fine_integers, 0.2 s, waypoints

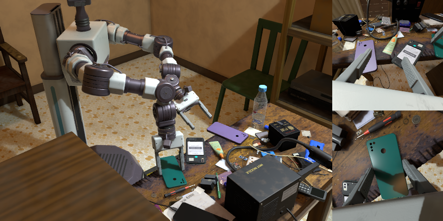R 493 -570 13, 11 -33 -94, -94 -33 0, 76. L 607 -325 66, 60 -69 -40, -80 -54 -26, 80. Camera 563 -1512 874, -7 84 -53, 100 7 -3
49312,-56981,1349,23707,-16811,4172,7560,60714,-32475,6647,20222,-13034,15067,7999

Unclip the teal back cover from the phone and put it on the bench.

49275,-57036,1309,23712,-16815,4152,8573,60669,-32537,6629,20216,-13060,15063,7999
